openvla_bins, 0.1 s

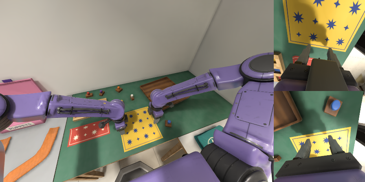R 113 179 618, 0 70 72, 31 68 -66, 59. L -96 229 570, 0 70 72, 31 68 -66, 59. Base. Camera 619, 0 -70 -72

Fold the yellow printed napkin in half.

128 131 131 128 128 128 160 128 130 131 128 128 128 160 128 128 128
